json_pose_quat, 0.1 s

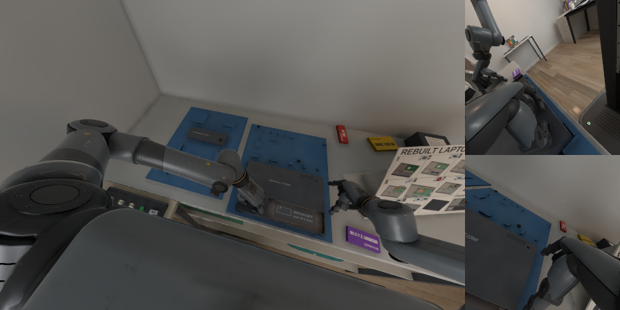R 404 -300 61, 3 12 -99, 99 -11 2, 69, tips 17 -13 122, 29 101 125, 6 44 75, -13 40 67. L 291 -3 38, -8 -1 -100, 22 97 -3, 9, tips 18 -29 107, 26 -64 109, 6 -43 75, -13 -40 66. Base. Head 15 57. Camera 118 19 641, 53 15 -84, 27 -96 0
{"right": {"position": [0.404, -0.300, 0.061], "rotation": [0.035, -0.744, -0.665, -0.052], "gripper": 0.069, "thumb": [0.017, -0.013, 0.122], "index": [0.029, 0.101, 0.125], "middle": [0.006, 0.044, 0.075], "ring": [-0.013, 0.040, 0.067]}, "left": {"position": [0.291, -0.003, 0.038], "rotation": [0.039, -0.114, -0.993, 0.011], "gripper": 0.009, "thumb": [0.018, -0.029, 0.107], "index": [0.026, -0.064, 0.109], "middle": [0.006, -0.043, 0.075], "ring": [-0.013, -0.040, 0.066]}, "base": [0.000, 0.000, 0.000], "head": [0.270, 0.990]}

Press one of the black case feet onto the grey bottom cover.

{"right": {"index": [0.029, 0.105, 0.123]}, "left": {"position": [0.290, -0.003, 0.027], "rotation": [0.040, -0.114, -0.993, 0.011], "thumb": [0.017, -0.029, 0.107], "index": [0.025, -0.064, 0.109]}, "head": [0.272, 0.990]}
